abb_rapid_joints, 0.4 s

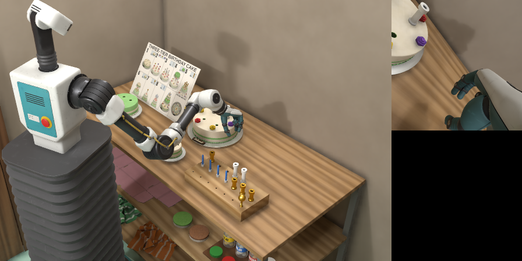R joints 23 26 84 1 -75 11, 521 -490 173, -10 -28 -96, 94 -34 0, 38, tips 14 20 124, 24 73 125, 7 73 126, -10 40 66, -21 39 59. Torso joints 446. Base. Camera -1195 -1164 1443, 74 37 -57, 45 -89 0
MoveAbsJ [22.7,26.3,83.6,0.7,-74.6,11.1], vmax, fine, tool0;
g_MoveTo 38.3;
Set_thumb [14.4,20.0,124.5];
Set_index [24.2,73.4,125.4];
Set_middle [6.5,73.1,125.6];
Set_ring [-10.0,40.1,66.0];
Set_little [-21.1,39.1,59.4];
Set_torso [446.4];
Set_base [0.0,0.0,0.0];

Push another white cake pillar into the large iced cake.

MoveAbsJ [23.0,26.7,82.5,1.3,-73.8,10.9], vmax, fine, tool0;
g_MoveTo 38.0;
Set_thumb [14.5,19.8,124.5];
Set_index [24.1,73.5,125.3];
Set_middle [6.5,73.2,125.6];
Set_ring [-10.0,40.0,65.9];
Set_little [-21.3,39.6,59.1];
Set_base [-3.1,9.4,-1.5];
